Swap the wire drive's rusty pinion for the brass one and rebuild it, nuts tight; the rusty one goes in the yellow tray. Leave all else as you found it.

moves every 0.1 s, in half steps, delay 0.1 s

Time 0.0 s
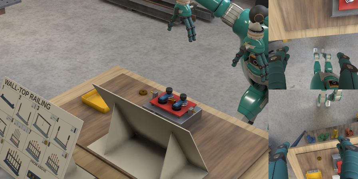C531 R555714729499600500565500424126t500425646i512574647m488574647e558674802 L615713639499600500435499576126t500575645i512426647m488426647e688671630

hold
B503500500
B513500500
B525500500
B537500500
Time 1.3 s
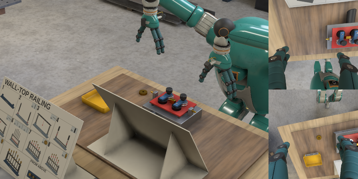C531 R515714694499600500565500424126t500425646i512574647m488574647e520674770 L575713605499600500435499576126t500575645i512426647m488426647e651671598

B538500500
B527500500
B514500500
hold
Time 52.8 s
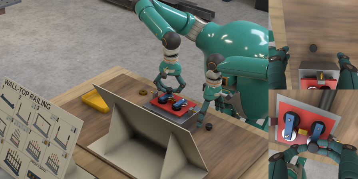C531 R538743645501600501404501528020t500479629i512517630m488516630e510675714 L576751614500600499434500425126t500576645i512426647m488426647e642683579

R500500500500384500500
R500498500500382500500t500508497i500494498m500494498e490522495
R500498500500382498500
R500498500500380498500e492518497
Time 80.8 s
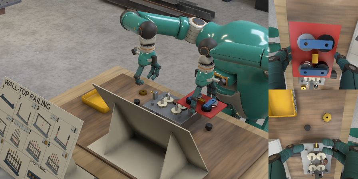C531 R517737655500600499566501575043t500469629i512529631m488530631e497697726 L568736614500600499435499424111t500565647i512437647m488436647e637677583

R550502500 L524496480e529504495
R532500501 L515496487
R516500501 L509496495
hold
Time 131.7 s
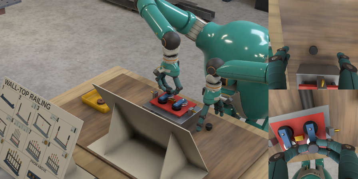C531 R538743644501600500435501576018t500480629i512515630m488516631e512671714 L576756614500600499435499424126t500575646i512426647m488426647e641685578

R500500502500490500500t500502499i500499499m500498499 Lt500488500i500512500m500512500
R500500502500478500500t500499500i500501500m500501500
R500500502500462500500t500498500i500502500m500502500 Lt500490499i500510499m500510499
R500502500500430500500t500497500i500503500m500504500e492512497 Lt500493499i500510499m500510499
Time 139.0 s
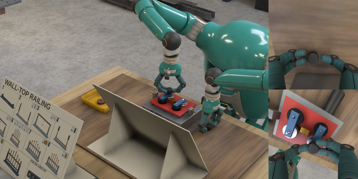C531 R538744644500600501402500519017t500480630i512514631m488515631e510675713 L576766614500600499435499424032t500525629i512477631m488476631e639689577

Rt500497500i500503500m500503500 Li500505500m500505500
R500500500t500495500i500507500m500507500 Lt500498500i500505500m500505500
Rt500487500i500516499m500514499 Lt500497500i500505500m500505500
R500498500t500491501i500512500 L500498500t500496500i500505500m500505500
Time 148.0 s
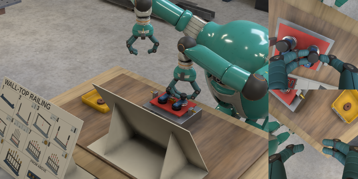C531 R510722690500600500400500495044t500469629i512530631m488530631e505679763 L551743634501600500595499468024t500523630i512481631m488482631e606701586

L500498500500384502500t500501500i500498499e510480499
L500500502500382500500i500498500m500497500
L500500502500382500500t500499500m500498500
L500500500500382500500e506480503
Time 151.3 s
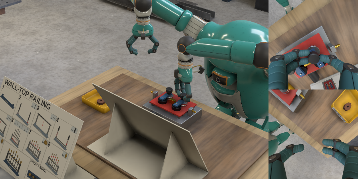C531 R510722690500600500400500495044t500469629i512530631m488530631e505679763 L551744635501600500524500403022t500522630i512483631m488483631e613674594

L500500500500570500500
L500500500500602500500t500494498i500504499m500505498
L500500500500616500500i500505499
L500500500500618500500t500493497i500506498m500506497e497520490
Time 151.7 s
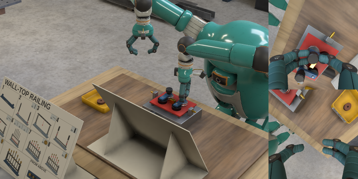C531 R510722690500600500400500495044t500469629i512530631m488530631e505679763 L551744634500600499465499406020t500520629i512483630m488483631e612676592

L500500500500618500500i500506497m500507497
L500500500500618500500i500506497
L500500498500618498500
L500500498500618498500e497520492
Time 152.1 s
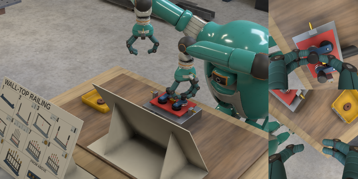C531 R510722690500600500400500495044t500469629i512530631m488530631e505679763 L551744635499600499405499469019t500520629i512484630m488484631e611682590

L500500498500618500500
L500500498502616500500
L500500498500618498500
L500500498500618498500e496516496
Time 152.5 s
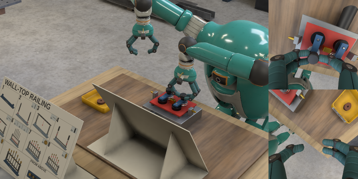C531 R510722690500600500400500495044t500469629i512530631m488530631e505679763 L551744635499600500416499555019t500520629i512484630m488484631e610687588

L500500498500618500500
L500500496500618500500
L500500496500618498500
L500500496500618498500e494518497
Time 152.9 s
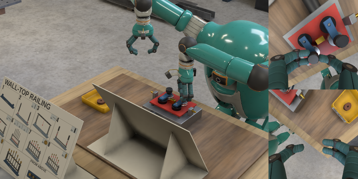C531 R510722690500600500400500495044t500469629i512530631m488530631e505679763 L551744635499600500491500600019t500520629i512484630m488484631e609691587

L500500496500618500500
L500500496500616500500
L500500496500618498500e494514499
L500500496500618498500
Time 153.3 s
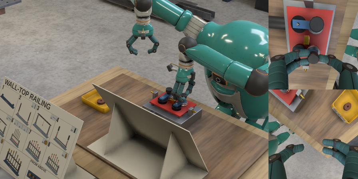C531 R510722690500600500400500495044t500469629i512530631m488530631e505679763 L551744635500600501572500569019t500520629i512484630m488485630e608696586

L500500498500618498500
L500500496500618500500
L500500496502618500500e496512500
L500500496500610498500
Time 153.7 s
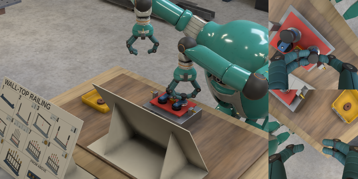C531 R510722690500600500400500495044t500469629i512530631m488530631e505679763 L551744635500600501599500486019t500520629i512484630m488485630e607700586

L500500496500568498500
L498500498500524500500
hold
hold
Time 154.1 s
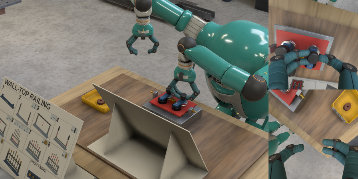C531 R510722690500600500400500495044t500469629i512530631m488530631e505679763 L551744635501600500585500447019t500520629i512484630m488484630e606702586

L500500496500494500500t500494497i500505498m500504498
L500500496500488500500t500498499i500502499m500502499
L500500496500478500500t500501500i500499500m500499500
L498500498500462500500t500502500i500498500m500498500
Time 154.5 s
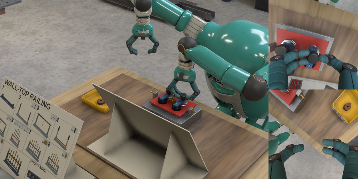C531 R510722690500600500400500495044t500469629i512530631m488530631e505679763 L551744635500600500587500451020t500520629i512483630m488484631e606702586

L498500498500428500500t500504500i500497500m500497500
L500500498500396500500i500497500m500497500
L500500500500384500500e508480501
L500500502500382502500t500501500i500498500m500497500
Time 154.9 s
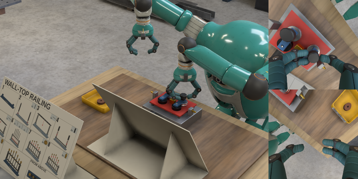C531 R510722690500600501400500495044t500469629i512530631m488530631e505679763 L551744634501600501599499510026t500524629i512480631m488481631e607700586

L500500500500382502500t500499500
L500500500500382500500e508480501
L500500502500382500500
L500500502500382500500
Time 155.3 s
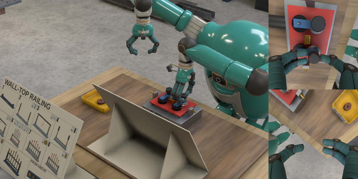C531 R510722690500600501400500495044t500469629i512530631m488530631e505679763 L551744634500600501563499578028t500524630i512478631m488478631e608696586

L500500500500382502500
L500498498498382502500t500499500e508478503
L500500500500382500500
L500500500500382500500e505474507
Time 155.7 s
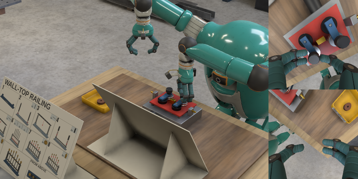C531 R510722690500600500400500495044t500469629i512530631m488530631e505679763 L551744634499600500478500598028t500523630i512478631m488478631e609692587

L500500500500382500500
L500500500500382502500
L502500500500382502500
L502500500500382500500e505472510
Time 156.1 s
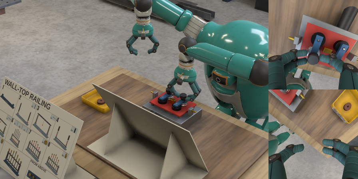C531 R510722690500600500400500495044t500469629i512530631m488530631e505679763 L551744634499600500406499533027t500523630i512478631m488478631e611687588

L500500502500382500500
L500498500500382500500
L500500500500384500500
L500500500500382500500
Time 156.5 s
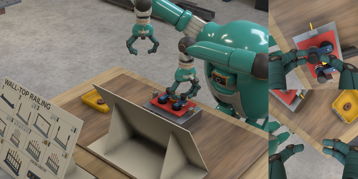C531 R510722690500600500400500495044t500469629i512530631m488530631e505679763 L551744634500600499415499447027t500523630i512478631m488478631e612682590

L500500502500382500500e503472514
L500500502498382500500
L500500500498382500500
L500500500500388500500
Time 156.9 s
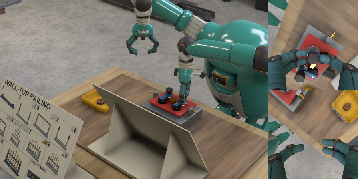C531 R510722690500600500400500495044t500469629i512530631m488530631e505679763 L551744634501600499488499401027t500523630i512478631m488478631e612676592

L500500500500432500500
hold
L500500500500498500500
hold
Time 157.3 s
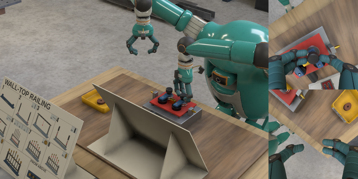C531 R510722690500600500400500495044t500469629i512530631m488530631e505679763 L551744634501600499529499404027t500523630i512478631m488478631e613674594

Lt500496500i500504500m500505500
Lt500495500i500505500
L500500500500502500500t500501500i500505500m500505500
L500500502500504500500t500502500i500505500m500505500
L500500502500508500500t500499499i500501499m500502499
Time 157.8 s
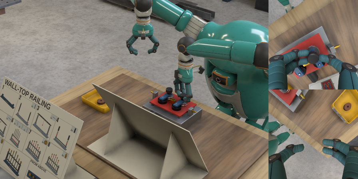C531 R510722690500600500400500495044t500469629i512530631m488530631e505679763 L551744634501600500529499404022t500521630i512482631m488482631e613674594

L500500500500520500500t500494497i500502498m500503498
L500500498500536500500t500491495i500504497m500504497
L500500500500570500500e499510494
L500500500500602500500t500492497i500506498m500506498
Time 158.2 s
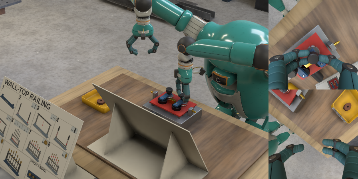C531 R510722690500600500400500495044t500469629i512530631m488530631e505679763 L551744634501600499513499401020t500520629i512483630m488484630e612675593

L500500500502616500500
L500498500500618500500m500506498
L500500500500618500500e497516494
L500500500500618498500m500506497
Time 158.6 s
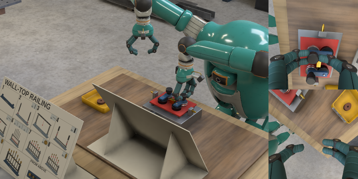C531 R510722690500600501400500495044t500469629i512530631m488530631e505679763 L551744634500600499428499431019t500519629i512484630m488484631e612680590

L502500500500618500500
L502500500500618500500
L502500498500618500500
L500500498500618498500e497518494
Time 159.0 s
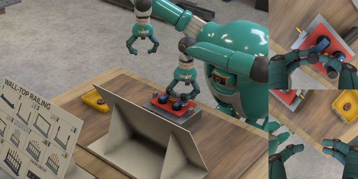C531 R510722690500600500400500495044t500469629i512530631m488530631e505679763 L551744635499600500401499513019t500519629i512484630m488484631e611685589

L500500498500618498500
L502500498500618500500
L502500498500618500500
L500500496500618500500e496518496
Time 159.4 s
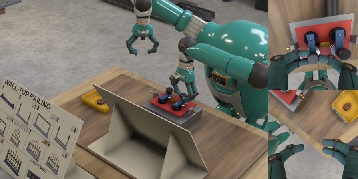C531 R510722690500600500400500495044t500469629i512530631m488530631e505679763 L551744635499600500449499586018t500520629i512484630m488484631e610689587

L500500496500618498500
L500500496500618498500
L500500496500618500500e498516496
L500500496500618500500
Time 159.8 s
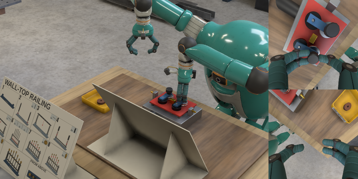C531 R510722690500600500400500495044t500469629i512530631m488530631e505679763 L551744635500600501536499593018t500520629i512484630m488484631e608694586

L500500496500616498500
L500500496500616498500
L500500496500618500500e496512500
L498500496500618500500
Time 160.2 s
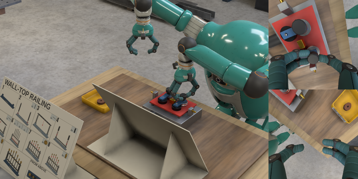C531 R510722690500600500400500495044t500469629i512530631m488530631e505679763 L551744635500600501595500531018t500520629i512484630m488484631e607698586

L498500496500618498500
L498500496500610498500
L498500496500568500500
L500500496500524500500
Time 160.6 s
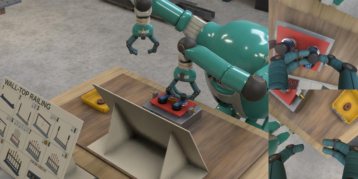C531 R510722690500600500400500495044t500469629i512530631m488530631e505679763 L551744635501600500587499451018t500519629i512484630m488484631e606702586

hold
hold
L500500500500500500500
hold
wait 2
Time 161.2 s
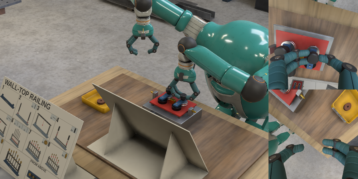C531 R510722690500600500400500495044t500469629i512530631m488530631e505679763 L551744635501600500584500446018t500519629i512484630m488484631e606702586

L500500498500494500500t500494497i500505498
L498500496500488500500t500497499i500502499m500502499
L498500496500478500500t500501500i500499500m500499500
L498500496500462500500t500502500i500498500m500498500
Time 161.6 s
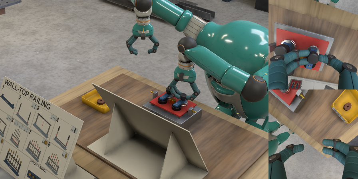C531 R510722690500600500400500495044t500469629i512530631m488530631e505679763 L551744635501600500588500452019t500520629i512483630m488483631e606702586

L498500498500430500500t500503500i500497500m500497500
L498500498500398500500t500503500i500497500m500497500
L500500498500382500500e506482499
L500500500500382502500t500502500
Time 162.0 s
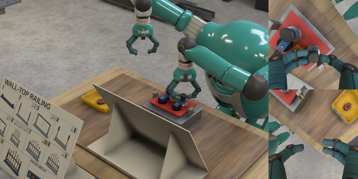C531 R510722690500600500400500495044t500469629i512530631m488530631e505679763 L551744634501600501599499510026t500523630i512480631m488480631e606701586

L502500502500382502500t500500499i500499500m500498500
L502502502500382500500t500499500i500499500e508480501
L500500500500382500500
L498498500500384502500
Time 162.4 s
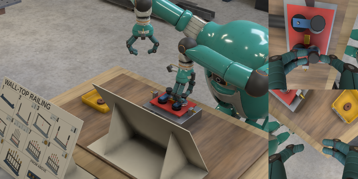C531 R510722690500600501400500495044t500469629i512530631m488530631e505679763 L551744634500600501554499584028t500523629i512479631m488478631e608697586

L500498500500382502500
L500500500500382500500e506476505
L500500500500382500500
L500500500500382500500
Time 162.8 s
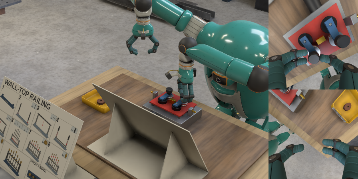C531 R510722690500600500400500495044t500469629i512530631m488530631e505679763 L551744634499600501479499598028t500523630i512479631m488478631e609692586

L500502500500382500500
L498500500498382500500e501478508
L500500500498382500500
L500500502500382502500e505474509
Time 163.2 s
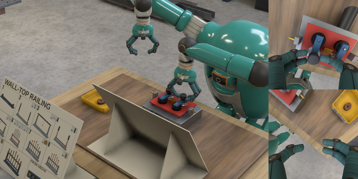C531 R510722690500600501400500495044t500469629i512530631m488530631e505679763 L551744634500600499406500534028t500523630i512479631m488478631e610688588

L500500500500382502500
L500498500500382500500
L500500500500382500500
L500500502500382502500e505474510
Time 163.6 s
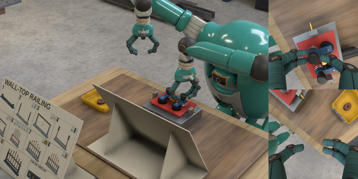C531 R510722690500600500400500495044t500469629i512530631m488530631e505679763 L551744634500600499415500447028t500523630i512479631m488478631e611683589

L502500502500382500500
L500498500500382500500
L500500500500382500500e505474512
L500500500500392500500
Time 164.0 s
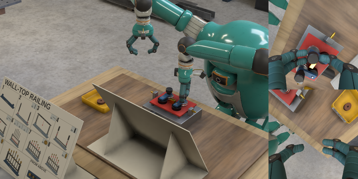C531 R510722690500600500400500495044t500469629i512530631m488530631e505679763 L551744634500600500489500401028t500523630i512479631m488478631e612678591

L500500500500432500500
L500500500500476500500
L500500500
hold
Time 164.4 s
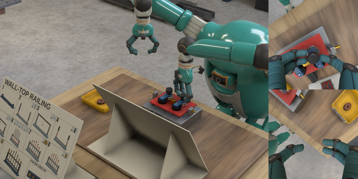C531 R510722690500600500400500495044t500469629i512530631m488530631e505679763 L551744634501600500530500405028t500523630i512479631m488478631e613675593

Lt500495500i500504500m500505500
Li500505500
L500500500500502500500t500495500i500505500m500505500
L500500502500504500500t500502500i500505500m500506500
L500500502500508500500t500500499i500501499m500502499
